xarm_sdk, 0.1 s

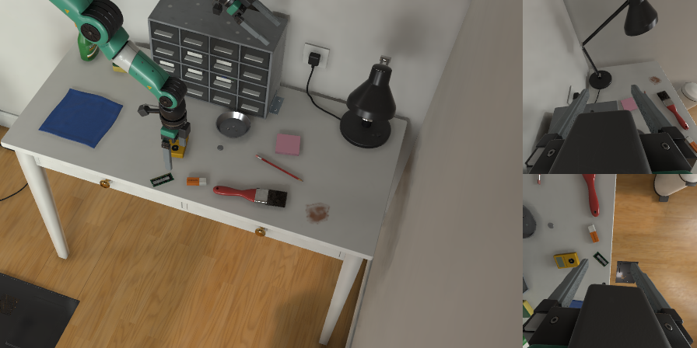R 412 -201 197, 0 0 -100, 0 -100 0, 80. L 535 201 363, 84 0 -54, 0 -100 0, 80. Base. Camera 934 -1204 1619, -16 58 -80, 94 35 7
right.set_servo_cartesian([411.8, -200.8, 197.4, -180.0, -0.1, 0.0])
right.set_gripper_position(850)
left.set_servo_cartesian([534.7, 200.9, 363.3, -179.9, -57.3, -0.1])
left.set_gripper_position(850)
base.move(0.0, 0.0, 0.0)

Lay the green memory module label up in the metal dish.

right.set_servo_cartesian([411.6, -201.5, 197.5, -180.0, 0.0, 0.0])
left.set_servo_cartesian([534.7, 200.5, 363.2, -179.9, -57.3, -0.1])
base.move(16.2, -7.2, -4.0)
